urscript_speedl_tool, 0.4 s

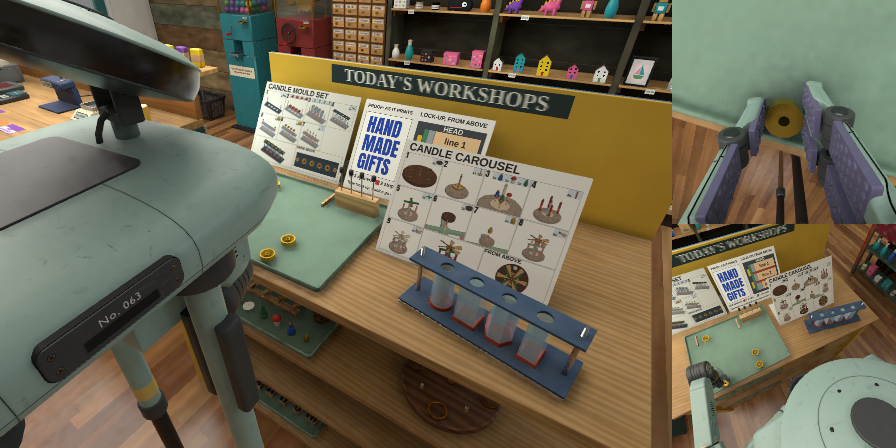R -361 624 898, 0 100 0, 98 0 -22, 28. Base. Camera 652, -1 56 83, 100 2 0

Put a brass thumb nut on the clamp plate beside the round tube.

speedl(in_tool([0.001, 0.031, -0.103, 0.00, 0.00, 0.00]), a=5)
rq_move(217)
set_base([0.000, 0.000, 0.000])
